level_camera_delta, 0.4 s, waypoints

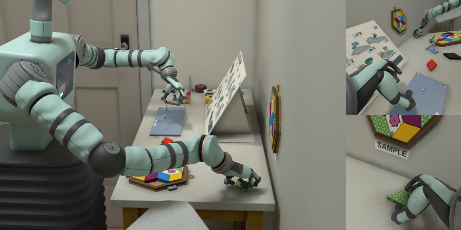R 191 700 1330, 11 89 45, 97 0 -23, 28, tips 13 11 91, 13 68 91, 5 37 62. L -15 611 1823, -24 91 -35, -83 0 56, 31, tips 13 -9 91, 13 -69 91, 5 -37 62. Base. Camera 705, -1 34 94, 100 2 0

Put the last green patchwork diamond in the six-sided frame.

R500500500500500500491t501506499i500494500m500500500 L500500500500500500499t500500500i500500500m500500500 B500500500
